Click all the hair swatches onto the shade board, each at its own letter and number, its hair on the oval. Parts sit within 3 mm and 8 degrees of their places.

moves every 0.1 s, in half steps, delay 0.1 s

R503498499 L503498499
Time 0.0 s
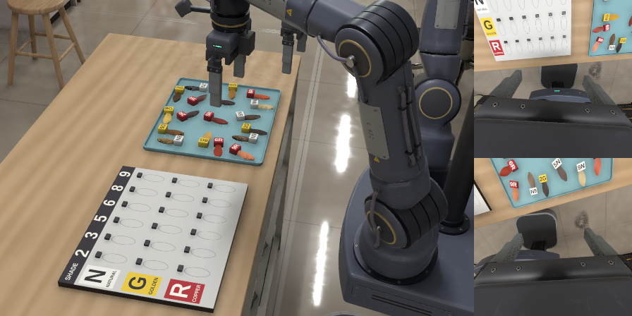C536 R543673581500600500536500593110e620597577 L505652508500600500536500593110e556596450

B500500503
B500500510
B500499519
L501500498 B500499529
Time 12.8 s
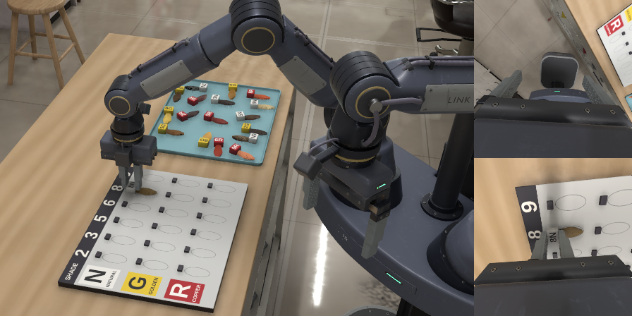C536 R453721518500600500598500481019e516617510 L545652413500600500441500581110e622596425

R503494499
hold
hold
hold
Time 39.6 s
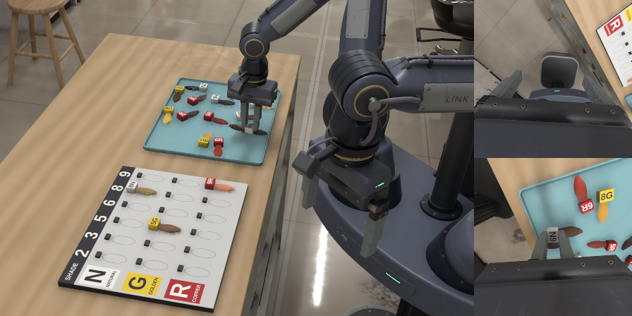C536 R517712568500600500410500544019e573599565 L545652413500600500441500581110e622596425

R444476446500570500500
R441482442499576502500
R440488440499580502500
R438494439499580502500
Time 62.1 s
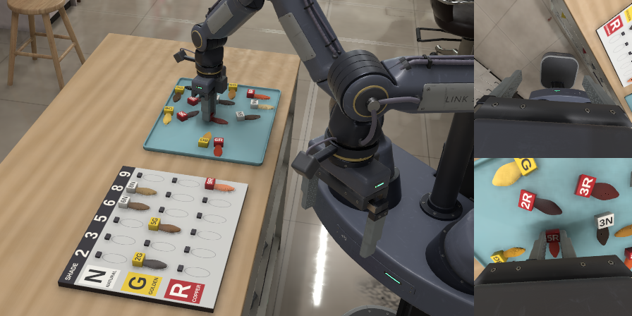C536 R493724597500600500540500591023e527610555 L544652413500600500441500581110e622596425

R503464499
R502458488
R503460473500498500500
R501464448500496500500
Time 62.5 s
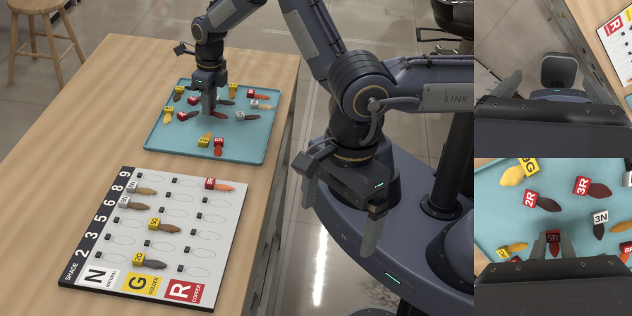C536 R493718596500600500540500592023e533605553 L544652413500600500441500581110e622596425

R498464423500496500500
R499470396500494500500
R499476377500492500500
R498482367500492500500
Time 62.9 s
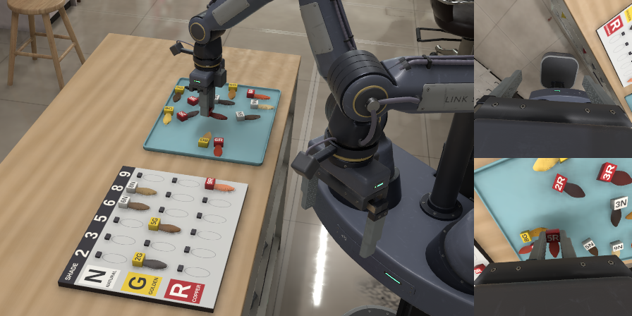C536 R492711577500600501537499593023e545599550 L544652413501600500441500581110e622596425

R499488363498494499500
R498494360498494499500
R498496360498492499500
R497498358500492500500
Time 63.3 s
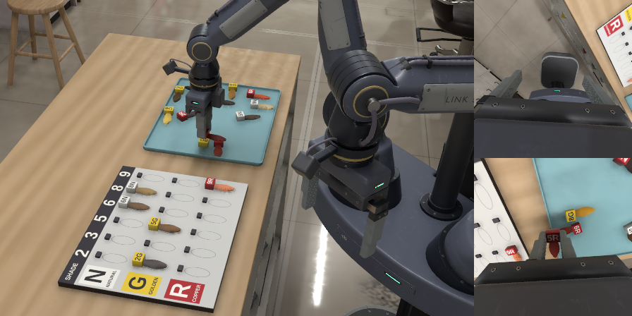C536 R491709548500600500531499595023e548597548 L544652413500600500441500581110e622596425

R498498362499492502500
R498500360497492501500
R498500360498492499500
R498504362498492499500e466508425
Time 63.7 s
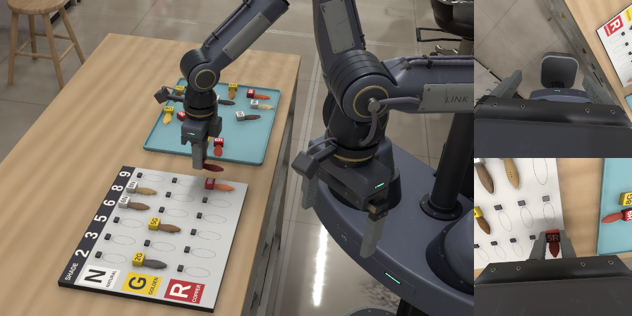C536 R490709518500600501525499597023e542598539 L545652413500600500441500581110e622596425

R497508370497494501500
R498514386499494502500
R499520409500494500500
R499526439
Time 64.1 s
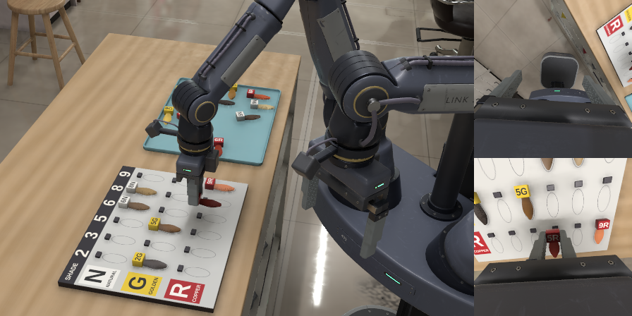C536 R489712492500600501520499598023e536601523 L545652413500600500441500581110e622596425

R501524466
R501518485
R501512496
hold
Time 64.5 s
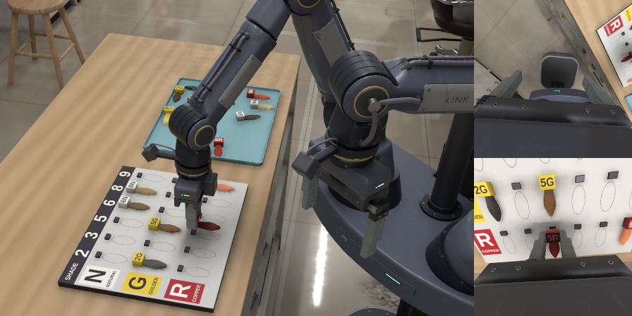C536 R489717485500600501520499598023e533603518 L545652413500600500441500581110e622596425

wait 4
R501500503
hold
hold
hold
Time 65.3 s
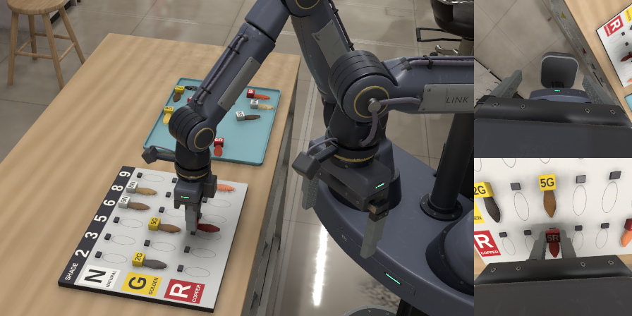C536 R489717485500600500520500598023e533603518 L545652413500600500441500581110e622596425

R502508501
R502516501
R502518501
R502516501
R502516501
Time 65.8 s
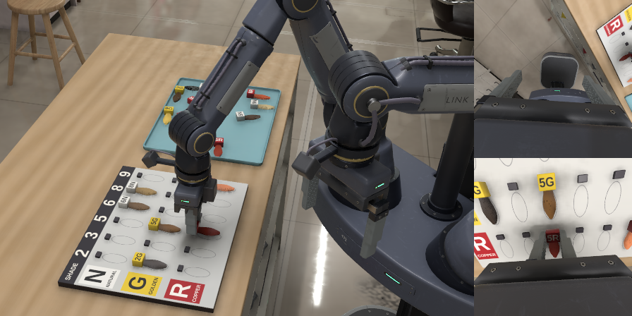C536 R489721485500600500520500598023e531604516 L545652413500600500441500581110e622596425

R501518503
R501520503
R501526503
R501528503
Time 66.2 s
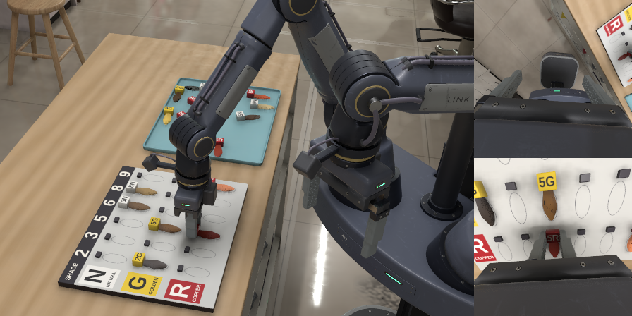C536 R489722485500600500520499598023e530605516 L545652413500600500441500581110e622596425

hold
hold
R501512503
R501498503
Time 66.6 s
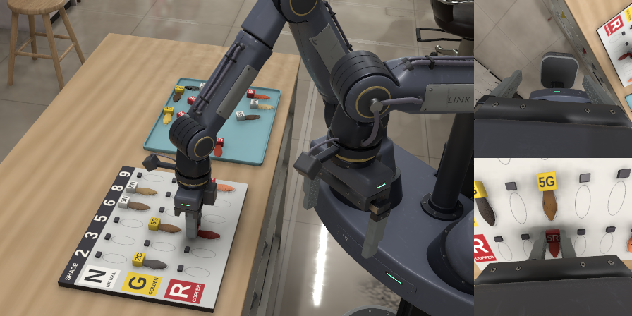C536 R489722485500600500520500598023e530605516 L545652413500600500441500581110e622596425

R501494503
hold
hold
hold
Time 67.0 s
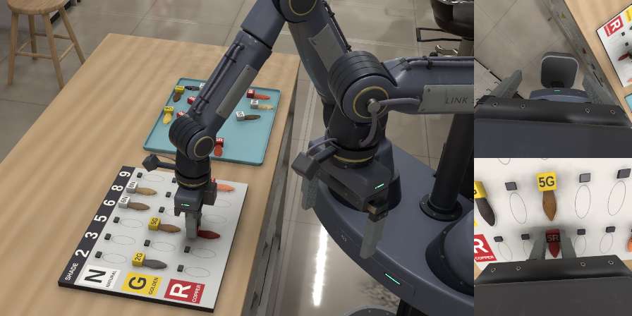C536 R489722485500600500520500598023e531605516 L545652413500600500441500581110e622596425

R501494503500498500513
hold
hold
hold
hold
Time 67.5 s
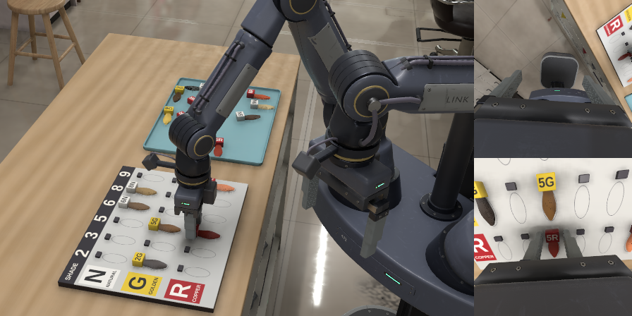C536 R489721485500600500519500598036e531604517 L545652413500600500441500581110e622596425

hold
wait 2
R502488501
R501476503
R501470511499504502500
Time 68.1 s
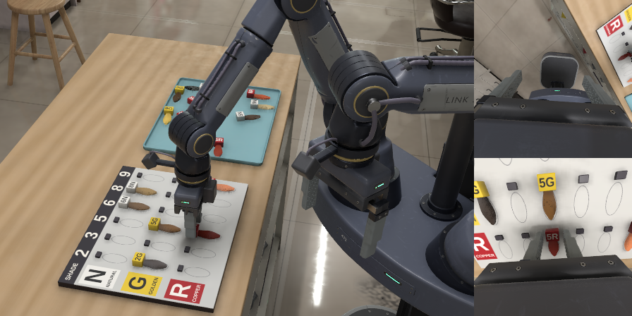C536 R489719485500600500519500598036e532604518 L545652413500600500441500581110e622596425

R498470525499510502500
R495474547500518500500
R487476571501524498500
R482478597500534500500
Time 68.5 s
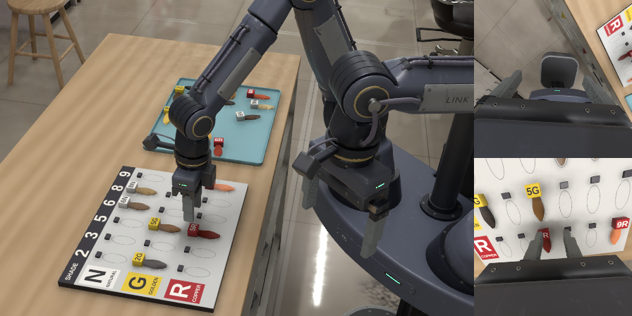C536 R487714495500600500530500595036e535601525 L545652413500600500441500581110e622596425

R480482616500542500500
R478488623500544500500
R476492627500544500500
R475494631502546501500
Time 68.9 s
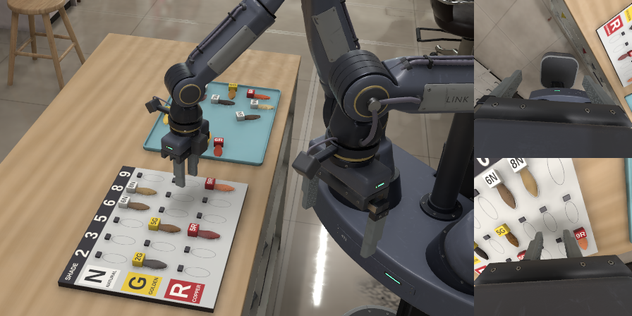C536 R482711521500600500559500581036e538599536 L545652413500600500441500581110e622596425

R476498627502546501500
R475500631500546500500
R475498633500546500500
R477498632502546501500
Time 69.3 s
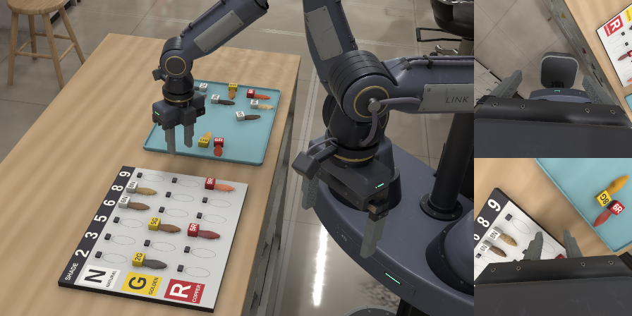C536 R477711548500600499582500557036e536601541 L544652413500600500441500581110e622596425

R478500630502546501500
R476502629500546500500
R475504631500546500500
R476510627502546501500
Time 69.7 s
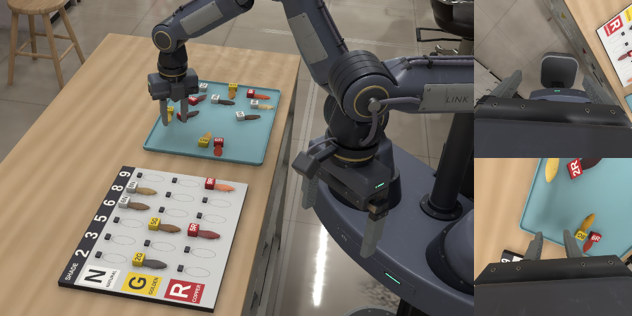C536 R471711576501600499597499526036e526607544 L544652413500600500441500581110e622596425

R479514620502542501500
R483514602501536503500
R488512580501528503500
R492510556502520501500
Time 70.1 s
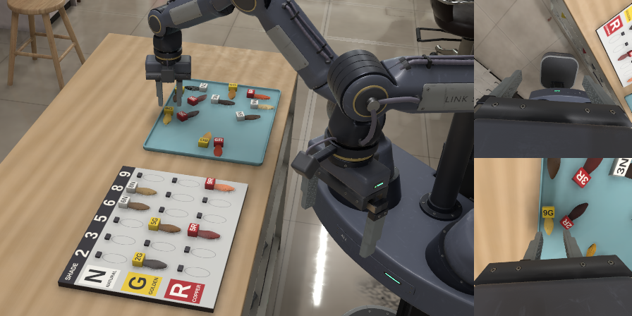C536 R467715598500600500600500499036e516617550 L544652413500600500441500581110e622596425

R495506534500514500500
R497502514
hold
hold
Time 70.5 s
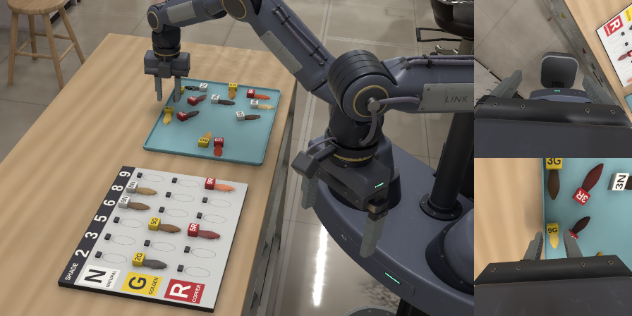C536 R466716603500600500600500492036e514620553 L544652413500600500441500581110e622596425

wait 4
R503496499
hold
R503498499
hold
R503500499
R503512499
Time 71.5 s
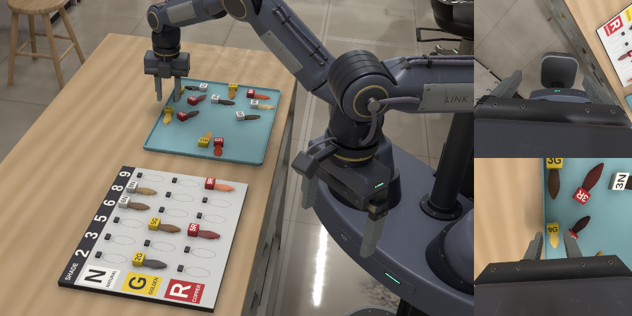C536 R466716603500600500600500492036e514620552 L544652413500600500441500581110e622596425

R503524499
R503530499
R503526499
R503520499
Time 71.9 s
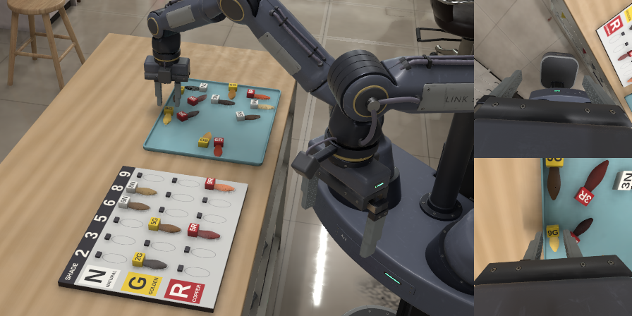C536 R466721602500600500600500492036e512623553 L544652413500600500441500581110e622596425

R502512501
R504504501
hold
hold
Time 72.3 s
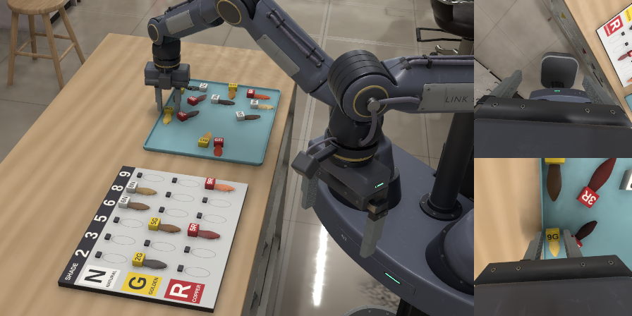C536 R466724602500600500600500493036e511624553 L544652413500600500441500581110e622596425

R503498499500500500464
hold
hold
R502498501
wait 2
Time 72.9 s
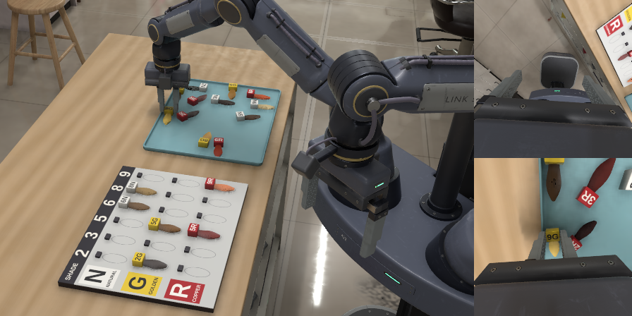C536 R466724603500600500600500493023e511624553 L544652413500600500441500581110e622596425

hold
hold
R503480499
R503464497502498501500
R504458489502494501500
